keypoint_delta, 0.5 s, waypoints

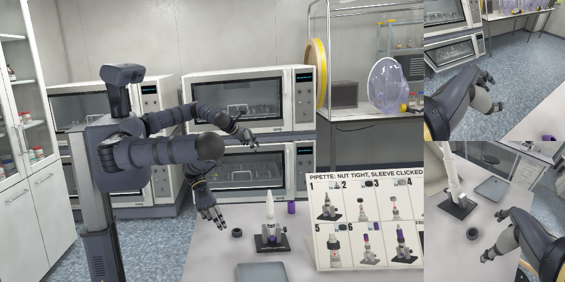R -17 576 1056, 37 93 4, 11 0 -99, 96, tips 15 -11 123, 23 105 124, 6 98 126, -10 41 66, -21 39 59. L 174 412 1412, 54 82 -19, -33 0 -94, 32, tips 15 -14 125, 15 -79 126, 6 -44 74, -9 -41 66, -21 -39 59. Base. Camera 1554, -2 25 97, 100 8 0

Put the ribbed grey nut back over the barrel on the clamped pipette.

R513517501503500482499500519t500513501i501485501m500495499r500500500l500500500 L500500500499500496502500504t500500500i500500500m500500500r500500500l500500499 B500500500
